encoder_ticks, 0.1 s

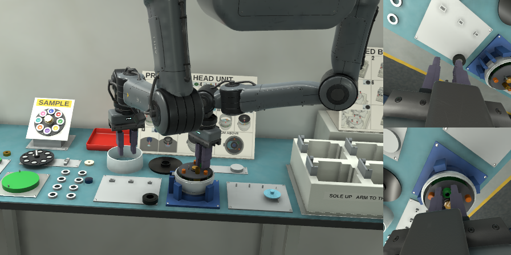R joints -3 4 -55 87 1 -82 121, 247 44 102, 0 0 -100, -92 -39 0, 16. L joints -26 -4 8 113 -9 -87 4, 277 272 156, 0 0 -100, 7 -100 0, 27. Torso joints 690. Base. Camera -968 487 780, 87 -29 -40, -30 -95 4
2017,2092,1424,3033,2063,1116,3422,16,1753,2006,2140,3336,1947,1059,2091,27,690,0,0,2048

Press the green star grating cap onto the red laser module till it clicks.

2016,2094,1424,3030,2059,1122,3414,7,1753,2005,2141,3338,1947,1057,2091,27,689,0,0,2048
